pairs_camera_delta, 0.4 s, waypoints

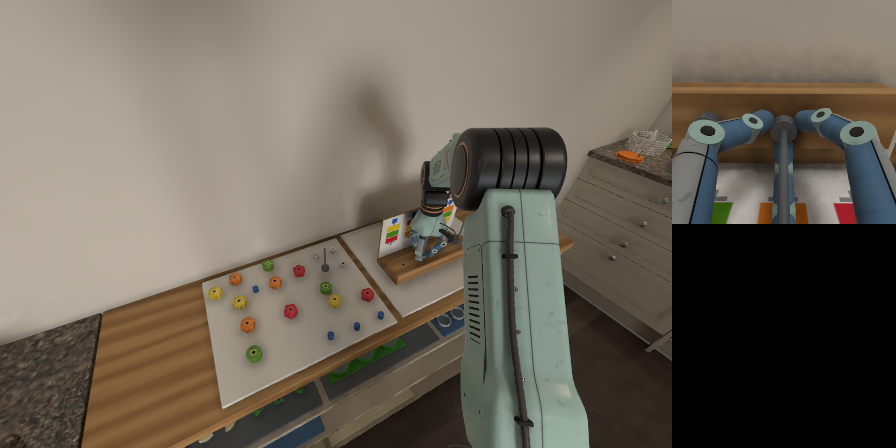R 259 86 834, 4 81 59, -100 -1 7, 22, tips 0 -19 147, 16 10 147, -16 9 147. Base. Head -27 39. Camera 662, 0 -77 -63

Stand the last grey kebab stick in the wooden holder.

position x=-9 y=-51 z=-60 rotation rx=+0.6 ry=-0.3 rz=+0.4 grip=+10 thumb thumb_x=+0 thumb_y=-5 thumb_z=+0 index index_x=+5 index_y=+2 index_z=+0 middle middle_x=-5 middle_y=+3 middle_z=+0 | base forward=+0 left=+0 turn_left=+0.0
